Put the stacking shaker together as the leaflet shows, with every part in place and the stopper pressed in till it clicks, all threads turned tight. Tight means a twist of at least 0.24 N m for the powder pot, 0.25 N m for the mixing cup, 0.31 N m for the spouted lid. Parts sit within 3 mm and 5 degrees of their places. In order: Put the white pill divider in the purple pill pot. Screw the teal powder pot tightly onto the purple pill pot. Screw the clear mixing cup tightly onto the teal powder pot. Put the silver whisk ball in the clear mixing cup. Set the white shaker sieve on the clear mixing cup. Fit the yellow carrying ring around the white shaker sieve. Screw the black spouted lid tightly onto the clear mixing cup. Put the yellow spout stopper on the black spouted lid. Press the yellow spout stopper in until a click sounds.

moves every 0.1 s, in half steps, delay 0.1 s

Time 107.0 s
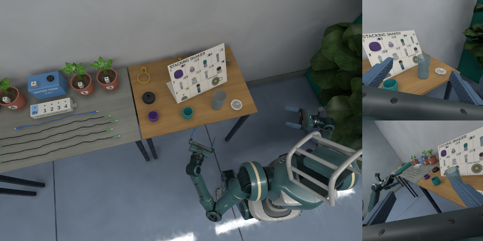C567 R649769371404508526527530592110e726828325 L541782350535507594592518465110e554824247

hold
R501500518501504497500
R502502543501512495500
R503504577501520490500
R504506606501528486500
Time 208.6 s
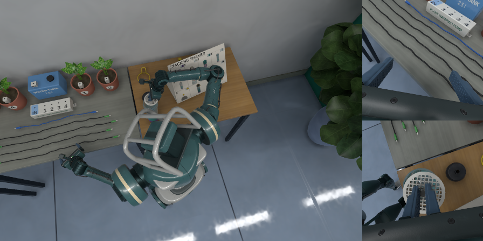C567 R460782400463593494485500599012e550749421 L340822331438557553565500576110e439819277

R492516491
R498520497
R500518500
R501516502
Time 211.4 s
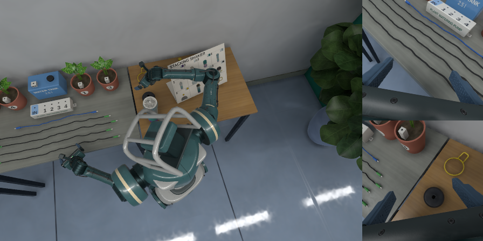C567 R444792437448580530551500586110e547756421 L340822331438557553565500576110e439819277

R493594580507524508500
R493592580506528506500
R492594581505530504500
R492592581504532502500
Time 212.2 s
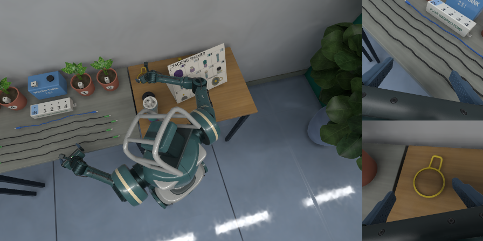C567 R441830472462575555583500556110e532773417 L340822331438557553565500576110e439819277

R500528523500512500500
R499510505
R500502500
hold
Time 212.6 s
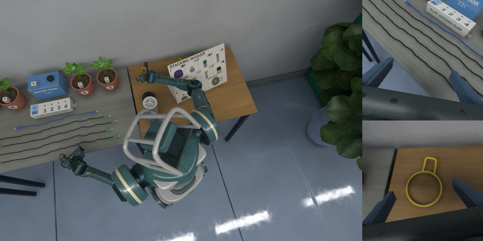C567 R441836476466575558586500550110e525776415 L340822331438557553565500576110e439819277

R498504501
R494518506
R488534511
R485548518502500499500
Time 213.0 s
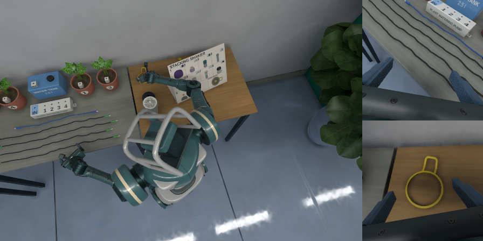C567 R440838477466575557586500550110e524776414 L340822331438557553565500576110e439819277

R483550522
R487538517
R493522511
R499510505
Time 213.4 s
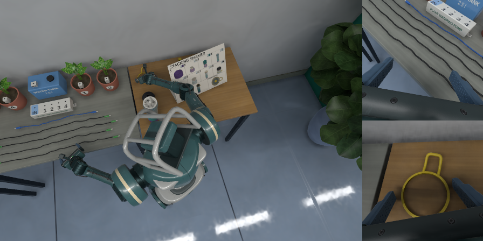C567 R437847481467574558586499550110e514779411 L340822331438557553565500576110e439819277

hold
hold
R501502502500502500475
hold
hold
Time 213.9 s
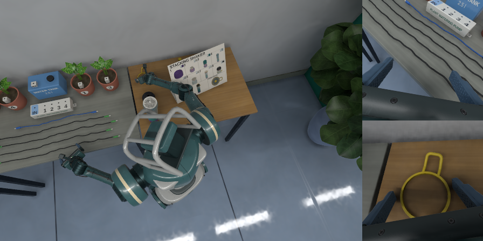C567 R437848481466574558587500550105e512780410 L340822331438557553565500576110e439819277

hold
hold
hold
R500500500
R500492500
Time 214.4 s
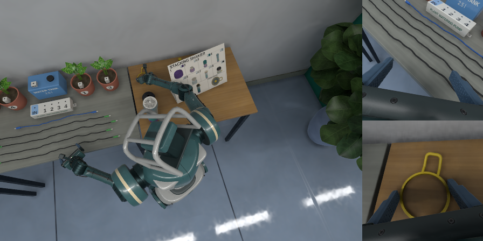C567 R437848481467574558587500550093e512780410 L340822331438557553565500576110e439819277

R499480498500498500500
R500460484500494500500
R501444465500490500500
R503426445500484500500
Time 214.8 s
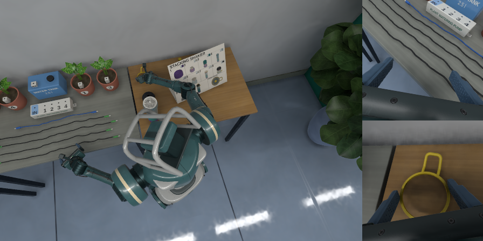C567 R437844480466574558586500551093e516778412 L340822331438557553565500576110e439819277

R505412428500478500500
R505404421498476501500
R506404418497474499500
R504404419499474498500
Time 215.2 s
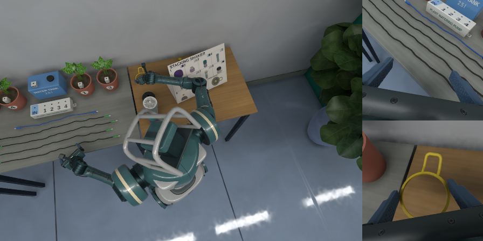C567 R438823464456574551576500565093e532772417 L340822331438557553565500576110e439819277

R503406417500476500500
R503408417498476501500
R502408416497474499500
R503408413499472498500
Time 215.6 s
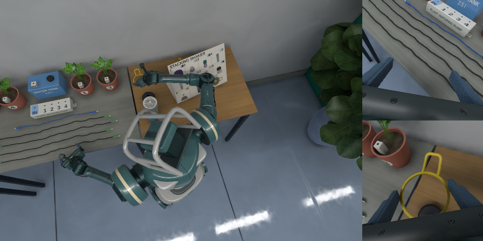C567 R439803446448574542563500578093e541765420 L340822331438557553565500576110e439819277

R503410410500470500500
R507418404500464500500
R511422399500458500500
R514428397497454499500
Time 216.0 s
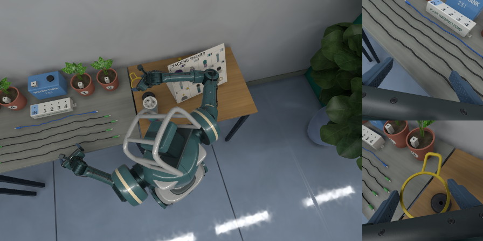C567 R440784426439574529542499591093e545757421 L340822331438557553565500576110e439819277

R517436398497452499500
R516450412500456500500
R513466435500466500500
R507482464498480501500
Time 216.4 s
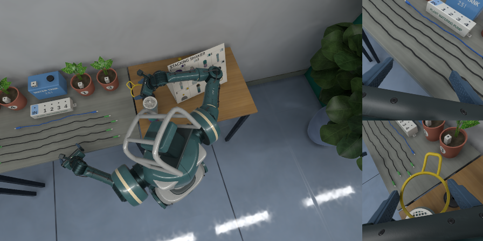C567 R443772406434574509512499599093e549752421 L340822331438557553565500576110e439819277

hold
R499500498
hold
B500499500
R500500500 B498496504
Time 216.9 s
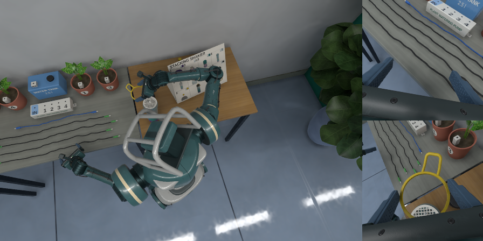C567 R444770403433574504506500600093e550751421 L340822331438557553565500576110e439819277

B494490510
B491483518
B488477524
B485472530
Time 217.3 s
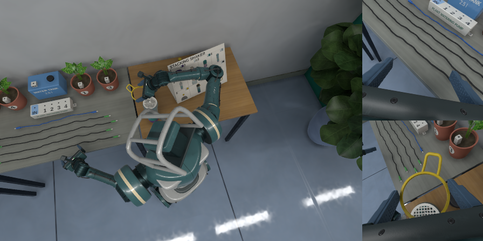C567 R445770402433574502503500600093e550751423 L343823328436557551563500578110e444819276

B483468533
B483466535
B483466536
B483467535
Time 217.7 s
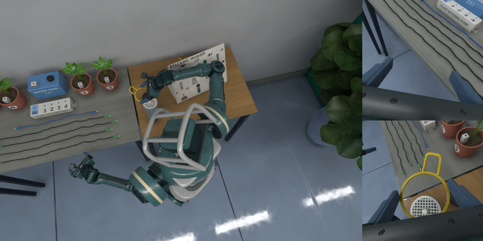C567 R450770400433574496494500600093e553751431 L356822316432557545555500584110e461819275

B484469533
B486473529
B489479523
B492485516
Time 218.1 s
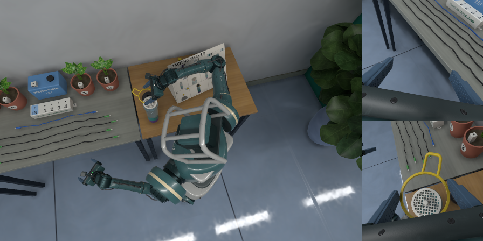C567 R455770399433574490485500599093e554751440 L368822306428557539547500588110e479819275

B495492509
hold
hold
hold
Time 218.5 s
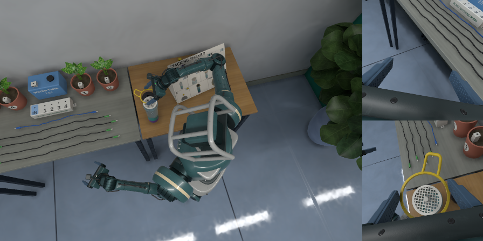C567 R457770398434574487481500598093e554751442 L374822302426557536543500590110e485819275

hold
hold
hold
hold
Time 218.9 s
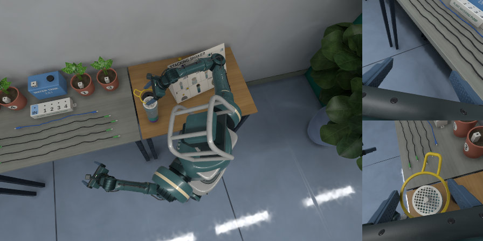C567 R457770398434574487481500598093e554751442 L374822302426557536544500590110e484819275

R502524499500510500500
R504546500500522500500
R506556499500526500500
R506550499502524499500
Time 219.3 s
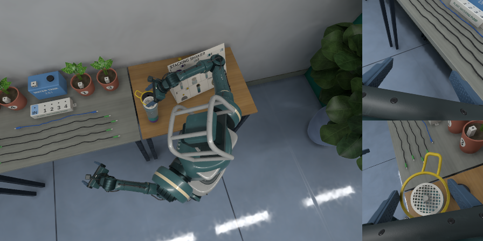C567 R457777398433574494491500600093e554753442 L374822302426557536544500590110e484819275

R502530499500514500500
R500510500
hold
hold
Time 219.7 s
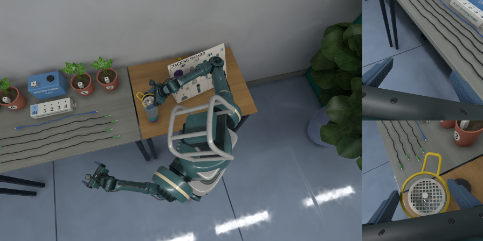C567 R458782398433574500500500600093e554756442 L374822302426557536544500590110e484819275

R498506501
R498512501502500499500
R498516501
R500518500
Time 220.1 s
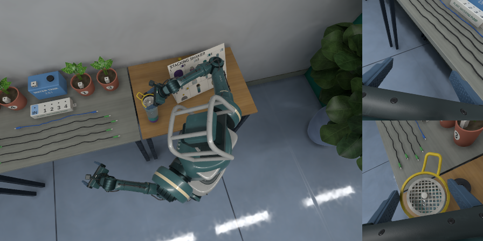C567 R457784398433574500499500600093e554757441 L374822302426557536544500590110e484819275

R500520500
R500520500
R500520500
R500520500
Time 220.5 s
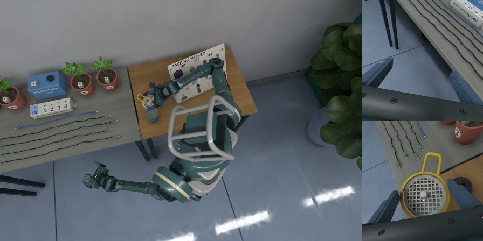C567 R457788398433574500499500600093e554758441 L374822302426557536544500590110e484819275

R500524500
R500526500
R501520502
R500512500
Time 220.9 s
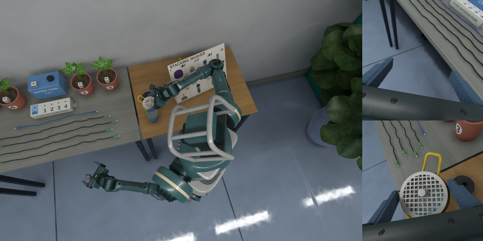C567 R457793398433575500499499600093e555761441 L374822302426557536544500590110e484819275

R500506500
hold
hold
hold
R500502500500502500517 L517502522501512502490e512500516
